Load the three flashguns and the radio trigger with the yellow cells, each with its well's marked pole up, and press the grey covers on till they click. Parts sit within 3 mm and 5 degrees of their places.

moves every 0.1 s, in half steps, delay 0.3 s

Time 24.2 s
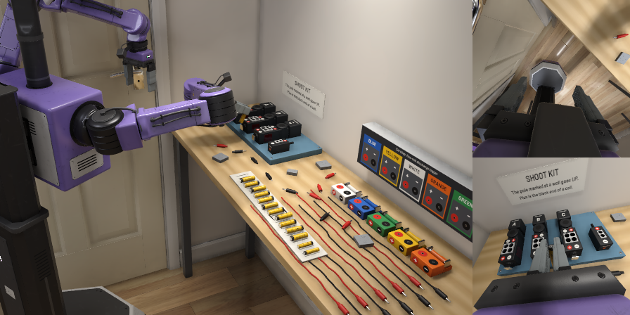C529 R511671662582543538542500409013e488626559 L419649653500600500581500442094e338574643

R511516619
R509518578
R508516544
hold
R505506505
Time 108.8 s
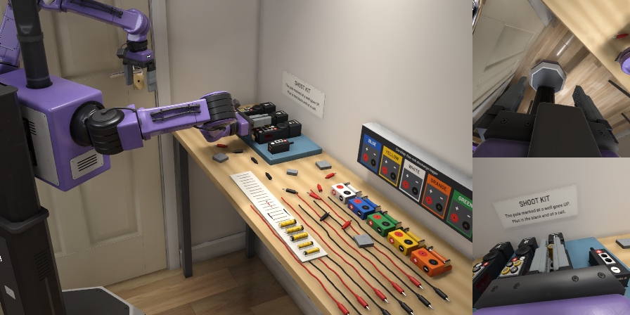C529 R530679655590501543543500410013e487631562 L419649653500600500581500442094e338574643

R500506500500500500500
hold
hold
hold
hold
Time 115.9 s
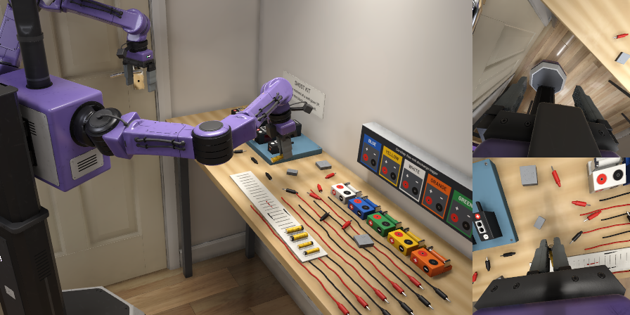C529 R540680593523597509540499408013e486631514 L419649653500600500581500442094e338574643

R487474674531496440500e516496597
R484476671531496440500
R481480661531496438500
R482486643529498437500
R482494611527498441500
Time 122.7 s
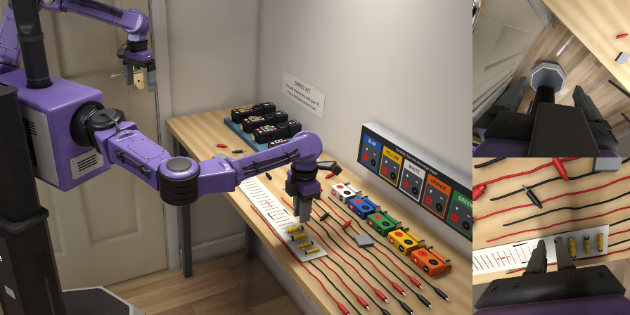C529 R545694525502600502538501407022e468641487 L419649653500600500581500442094e338574643

hold
hold
R500516500
R500528500500502500500
R500534500
R500530498
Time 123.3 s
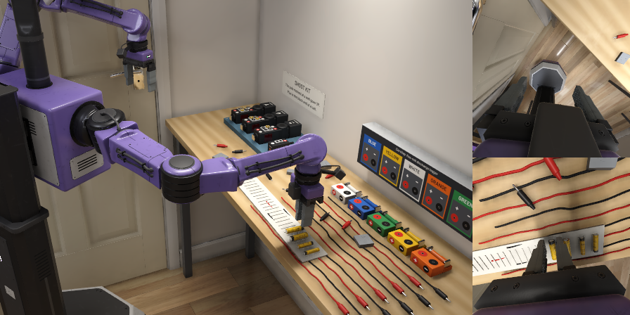C529 R546695523500600500537500407022e470641488 L419649653500600500581500442094e338574643

hold
R500510500500500500478
hold
hold
hold
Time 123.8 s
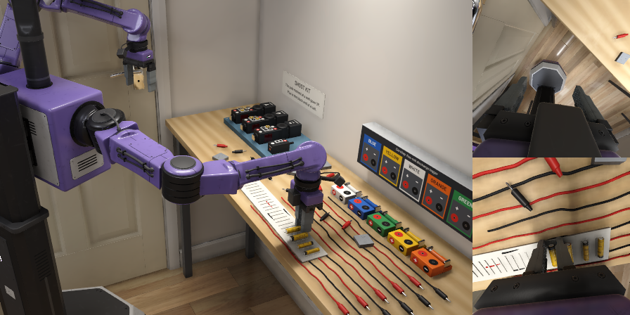C529 R546700523500600500537500407022e470641488 L419649653500600500581500442094e338574643

R500500500
R500496500
R500492500
R500484500
R498478502
R494470511
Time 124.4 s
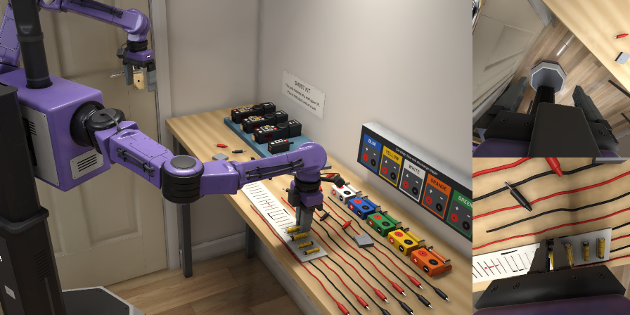C529 R546701523500600500537500407013e470641489 L419649653500600500581500442094e338574643

R492466525
R486462553
R482460582
R479458616
R478458642
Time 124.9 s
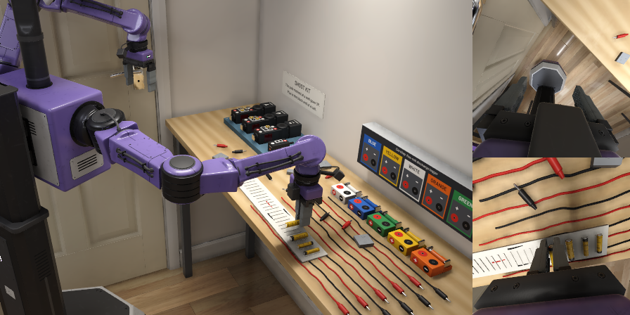C529 R546696525500600500536500407013e470641488 L419649653500600500581500442094e338574643

R481460659
R484460669500500498500
R485460676505500491500
R487460678508498483500
R487464678514498470500
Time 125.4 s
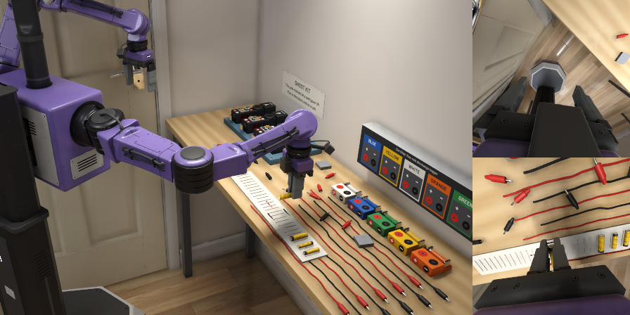C529 R542688549500600500537500407013e476639495 L419649653500600500581500442094e338574643

R487466678520496460500
R485470678525496451500
R485470678528496447500e521496549
R481472677528496443500
R481474677528496443500
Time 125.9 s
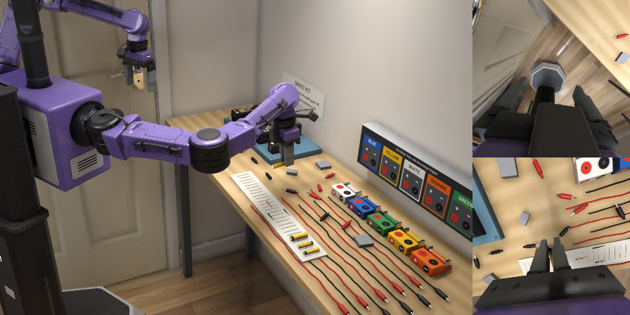C529 R540681584516599506537500407013e485634509 L419649653500600500581500442094e338574643

R477474677528496443500
R475474674526496443500
R474478672527496441500
R472480668527496441500
R472484654527496441500
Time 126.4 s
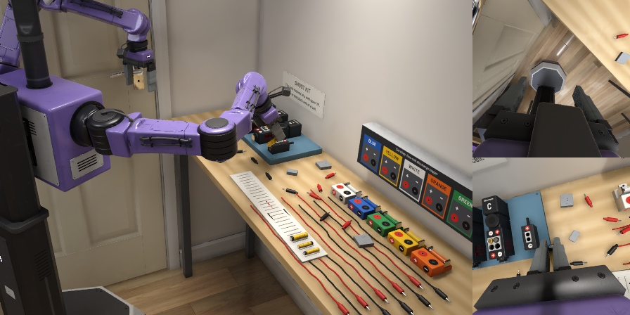C529 R537676618550584522539501408013e489633522 L419649653500600500581500442094e338574643

R473490634524496443500
R477496602524496447500
R482502570521496454500e496526558
R488502541515496466500
R493502519509498477500
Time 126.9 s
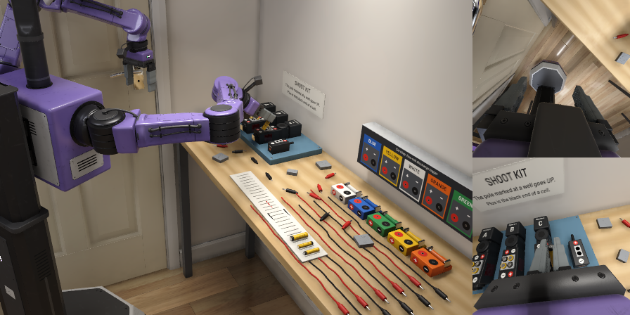C529 R531673648576555535541500409013e491632543 L419649654500600500581500442094e338574643

hold
hold
hold
hold
hold
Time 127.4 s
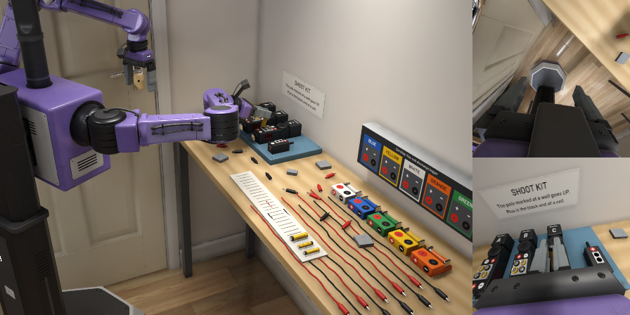C529 R530673655584536540543500410013e490636551 L419649653500600500581500442094e338574643

R500502500
R502504500
R502506502
R504508503502500498500
R504506503503500492500
R498504498506500485500
R494502497509500477500
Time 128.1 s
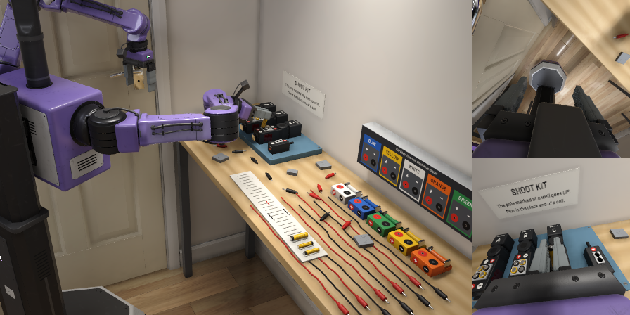C529 R530674655584536540543500410013e490636551 L419649653500600500581500442094e338574643

R491500495512500473500
R489500494514500474500
R489502494514500474500
R488504496511500477500
R490506497509500479500
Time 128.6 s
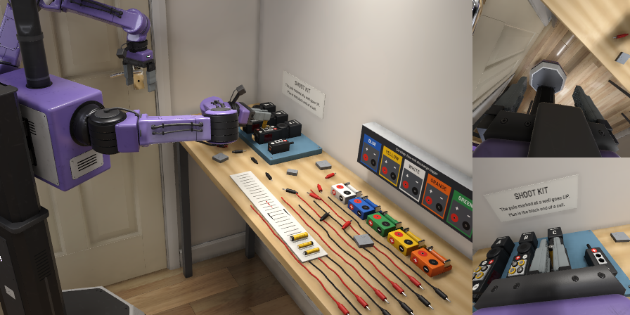C529 R529674655588523541543499410013e490638552 L419649653500600500581500442094e338574643

R490506497509500481500
R492508497508500485500
R494510497506498489500
R496512499503500492500
R498514498503500494500
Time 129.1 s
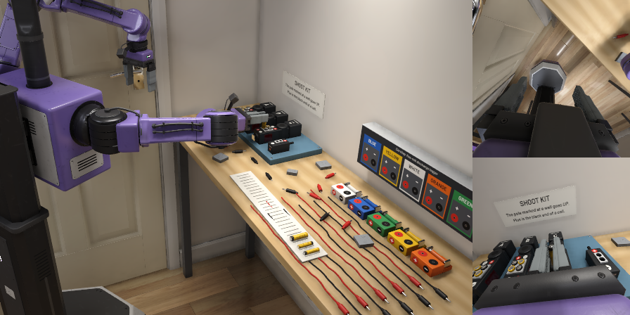C529 R527676654590507543543500410013e490640553 L419649653500600500581500442094e338574643

R498514500
R498514500503500496500
R498514500
R498514500
R498514500500500498500
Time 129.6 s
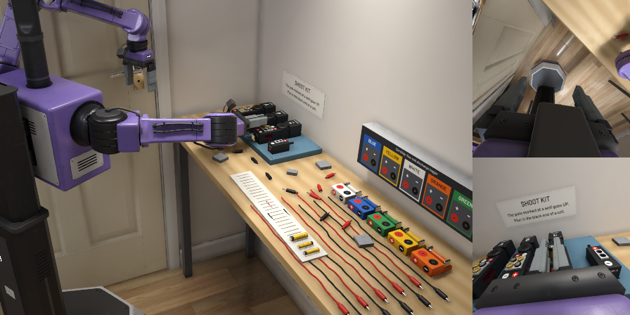C529 R527678654590502543543500410013e489642555 L419649653500600500581500442094e338574643

R500512500500500498510
R500508500500500498509
R500504498500500500500
hold
hold
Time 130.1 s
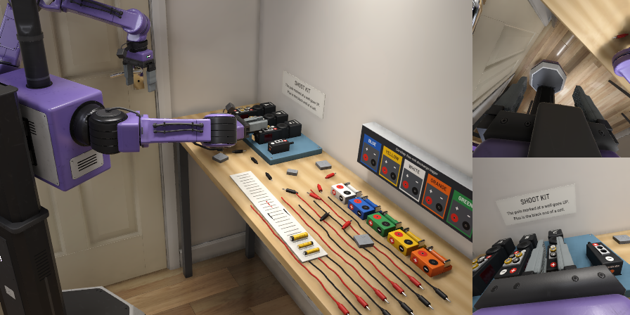C529 R526681654590500543543500410023e489643556 L419649653500600500581500442094e338574643

hold
hold
R501496496
R501494490499500504500
R504490468497500510500
R510488445492500517500
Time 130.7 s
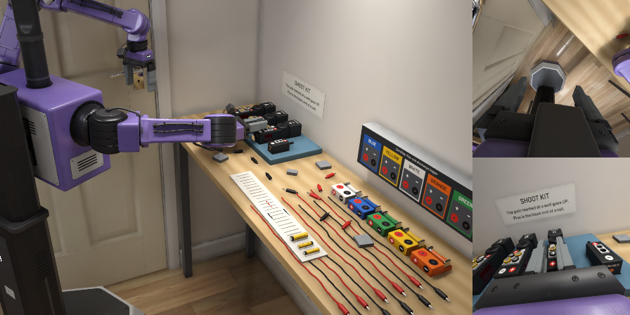C529 R527681653590500543543500410022e489643556 L419649653500600500581500442094e338574643

R517486407486500526500
R522488376483500536500
R522492348479500546500
R522496329479500550500
R519498321476500553500
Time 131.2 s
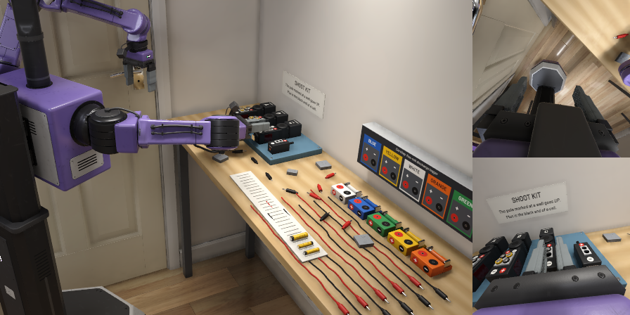C529 R528679644590511543543500410022e491640547 L419649654500600500581500442094e338574643

R518500317476500553500
R518500317476500555500
R518500317476500555500
R520500317476500555500
R520502317476500555500e415520403
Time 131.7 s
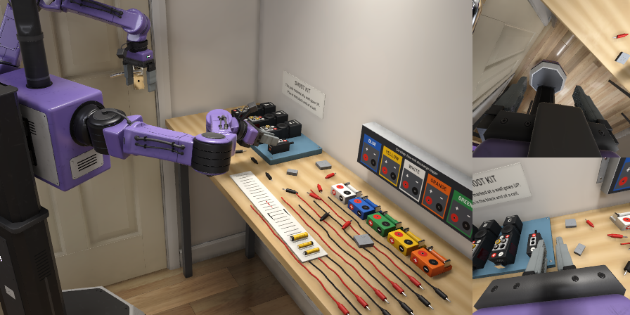C529 R533679611580546538543500409022e485637511 L419649653500600500581500442094e338574643

R520506315476500555500e424514425
R520510315476502555500e437504443
R520520315476502555500
R520530315474502555500
R522540315474500555500
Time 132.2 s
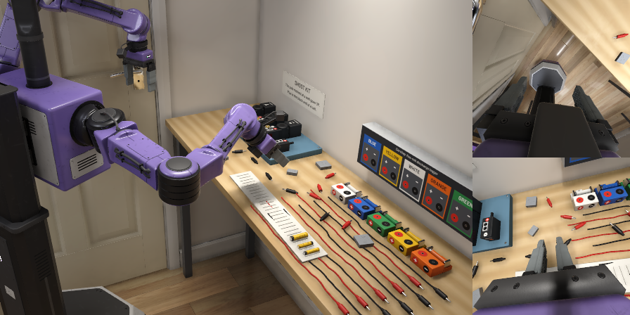C529 R537679575558577527542501409022e468641487 L419649653500600500581500442094e338574643

R526550318474500555500
R531556327476500553500
R537556342477502551500
R535550368480502544500
R531542397483502534500
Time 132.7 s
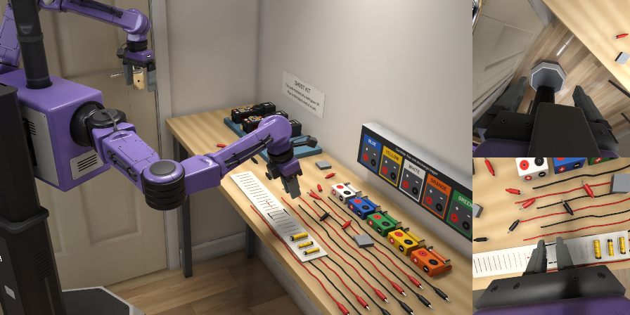C529 R541686539526596512541500409022e461640481 L419649653500600500581500442094e338574643

R522528430489502523500
R514518458492500513500
R509508481495500505500
hold
hold
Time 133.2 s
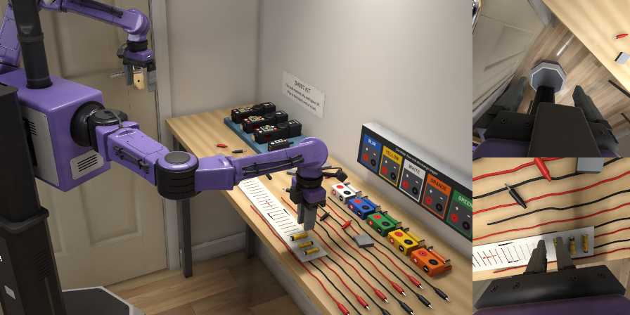C529 R547695517501600502540501409022e468637486 L419649653500600500581500442094e338574643

R500500498
hold
hold
R498514500
R500528500
R500534500
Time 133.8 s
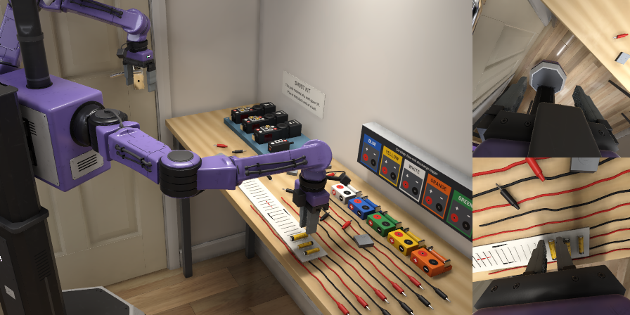C529 R548695516500600500540500409022e469637487 L419649653500600500581500442094e338574643

R500530500
hold
R498510502500500500478
hold
hold
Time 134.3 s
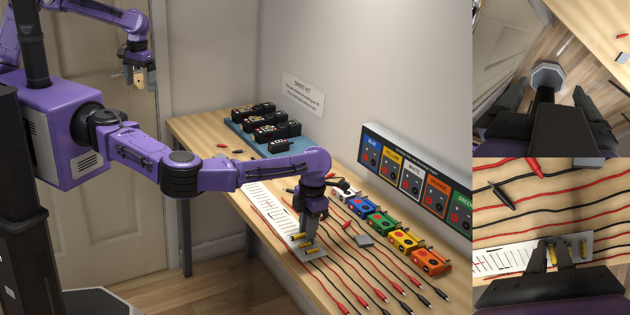C529 R548700515500600500540500409022e469638488 L419649653500600500581500442094e338574643

R500500500
hold
R500496500
R500492500
R500484500
R499478504
R496470512
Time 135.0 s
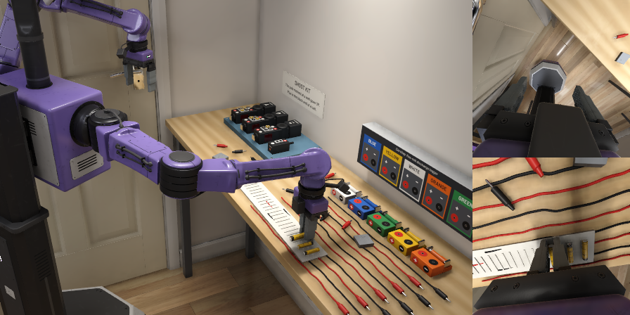C529 R548701516500600500540500409013e469638488 L419649653500600500581500442094e338574643

R492466527
R486460555
R482458584500500498500
R479454620503498492500
R477452646506498487500
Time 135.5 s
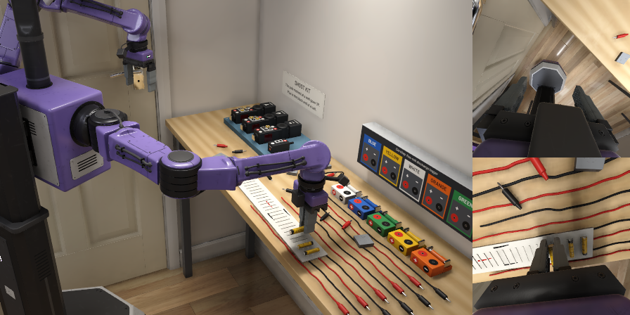C529 R547696518500600500540500409013e469637487 L419649653500600500581500442094e338574643

R479448665511498477500
R481446675514500470500
R485448680519500462500
R484450682522500459500
R484458682522498457500
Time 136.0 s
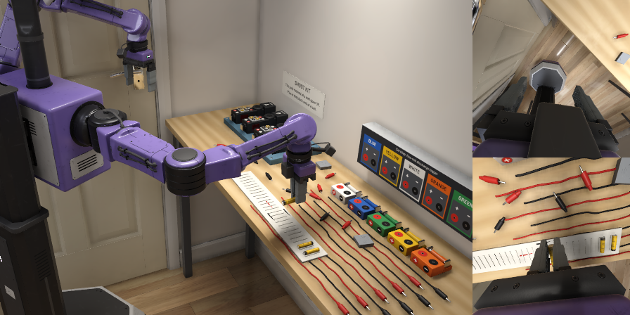C529 R544687543508600503541499409013e472637490 L419649653500600500581500442094e338574643

R484464682523498455500
R482470681523498455500
R480476681523498455500
R479478679523498455500
R478480681523498453500e544496591 Le502500500
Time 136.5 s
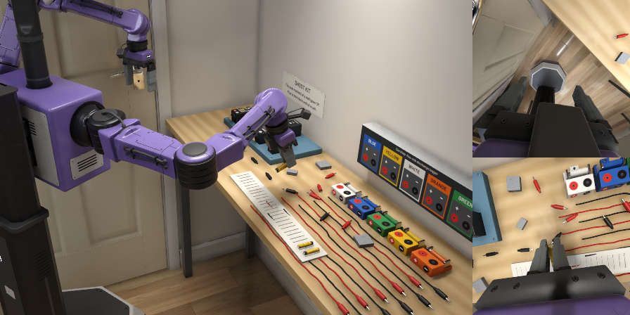C529 R541678578535592516541500409013e477637497 L419649653500600500581500442094e338574643

R477482678523498453500
R474484680523498453500
R475486678523498455500
R476488672523498455500
R476492658523498455500
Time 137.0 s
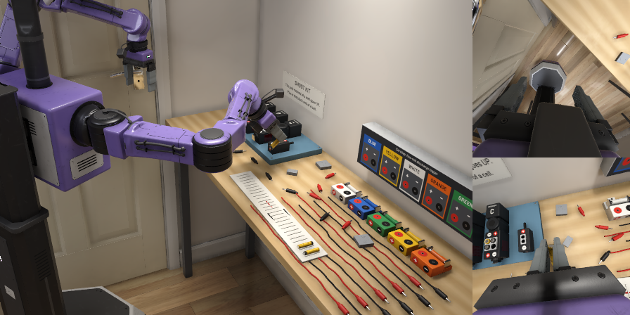C529 R537674612561574528542500409013e486635513 L419649653500600500581500442094e338574643

R476496638520498456500
R481502604518498460500
R485506575515498468500
R492508541509500477500
R497508522506500487500
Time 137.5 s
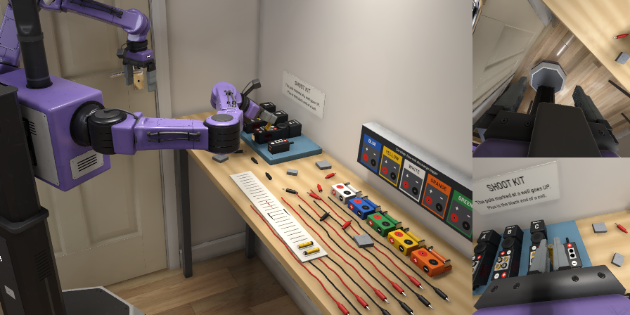C529 R533672644579549537543500410013e491637538 L419649654500600500581500442094e338574643

hold
hold
hold
hold
R500502500
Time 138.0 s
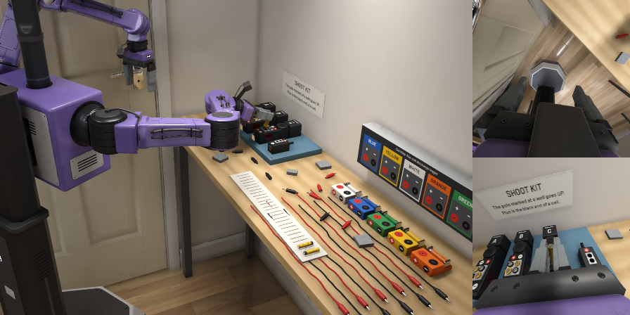C529 R531673651584536540543500410013e491639547 L419649653500600500581500442094e338574643

R502506500
R504508501500500498500e500510502
R506508501501500496500e500510502
R504506501503500492500e500512502
R498502498506500485500e500512500 Le500496500
R492502497511500479500
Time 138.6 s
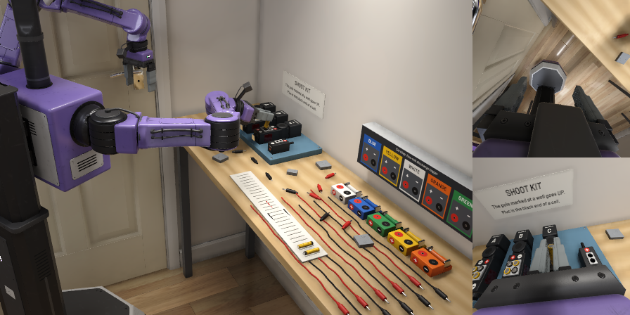C529 R532674651584536540543500410013e491639547 L419649653500600500581500442094e338574643

R491502495512500473500
R489502494514500474500
R488502496512500473500
R490504497512500475500
R490506497511500479500
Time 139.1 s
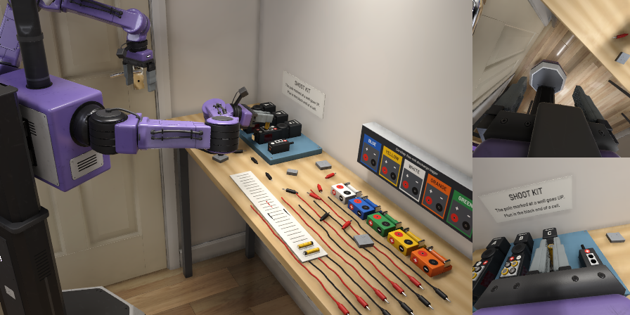C529 R531675651588523542543500410013e491642547 L419649653500600500581500442094e338574643

R492506497509500481500
R492508497508498485500
R494512497506500489500
R496514497503500492500
R498514500503500494500
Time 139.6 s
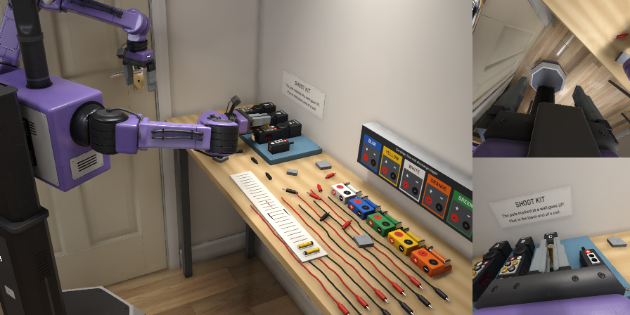C529 R529676650590507543543500410013e490644548 L419649653500600500581500442094e338574643

R498514500
R498514500503500496500
R498514500
R498514498
R498512500500500498510
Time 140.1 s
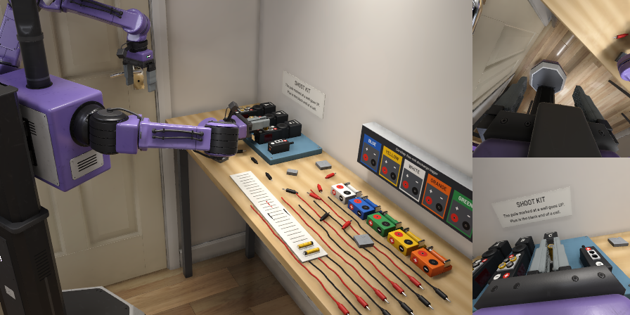C529 R529678650590501543543500410013e490646549 L419649653500600500581500442094e338574643

R500508500500500498509
R500504500
hold
hold
hold
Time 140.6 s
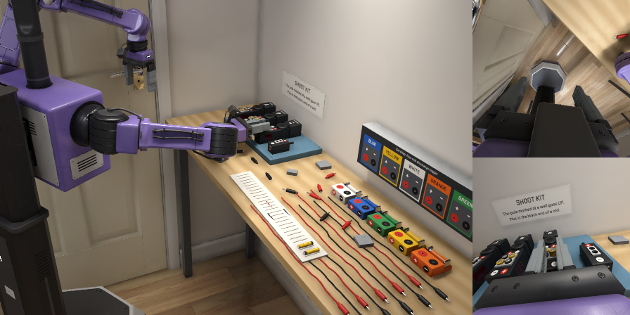C529 R528681650590500543543500410022e490647550 L419649653500600500581500442094e338574643

hold
hold
hold
hold
hold
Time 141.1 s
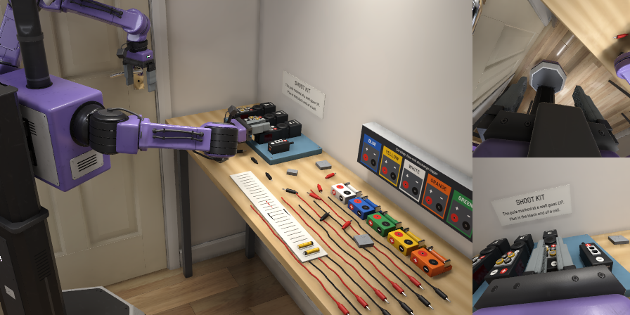C529 R528681650590500543543500410022e490647550 L419649653500600500581500442094e338574643

R501498496500500502500
R501494490497500504500
R504490474497500508500
R507488452494500513500
R514488419489500523500
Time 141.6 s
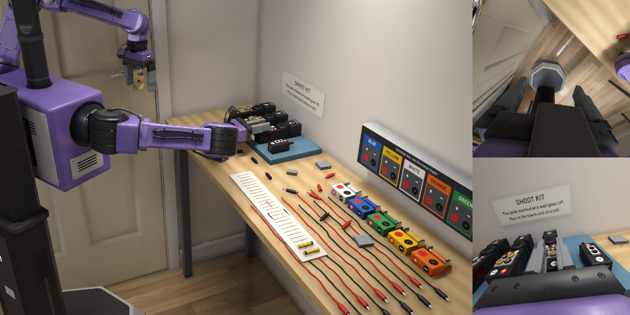C529 R528681650590500543543500410022e490647550 L419649653500600500581500442094e338574643

R520490390485500532500
R522490362482500540500
R522494344479500546497
R520496331479500548497
R519500325479500550500
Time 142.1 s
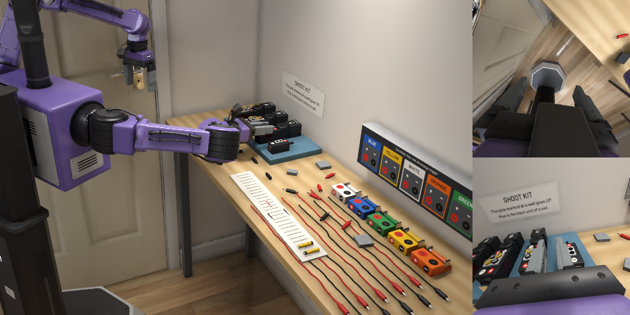C529 R531679637589515543543500410022e491643538 L419649654500600500581500442094e338574643

R519502323477500551500
R519500323477500551500
R519500325477500551500e409496376
R519500325479500551500e412496397
R519502323479502551500e417494416
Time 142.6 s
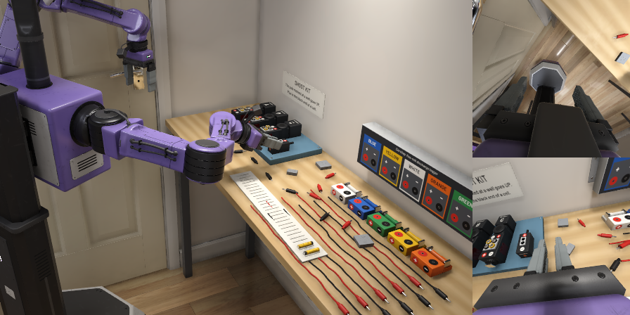C529 R535679604579548537543500410019e482638504 L419649653500600500581500442094e338574643

R521504321477502551500e430494436
R519508323477500551500e441492449
R521514323477500551500e456488466
R519524323477500551500e469484477 Le502496500
R521534323477500551500e485480492
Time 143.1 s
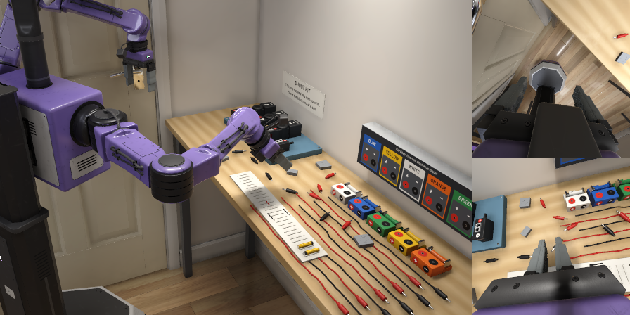C529 R539679569558577527542500409019e465638484 L419649653500600500581500442094e338574643

R525546324477500551500
R528550328477502549500
R533552341477502547500
R534550357480502544500
R532544385483502536500
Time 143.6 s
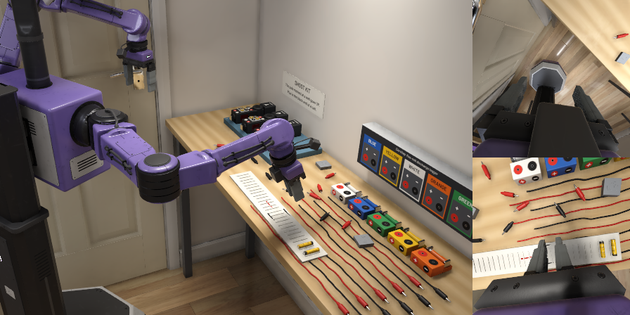C529 R543685535529595514542500409019e459635479 L419649653500600500581500442094e338574643

R528536413486500528500
R520526442489500519500
R513516465
hold
hold
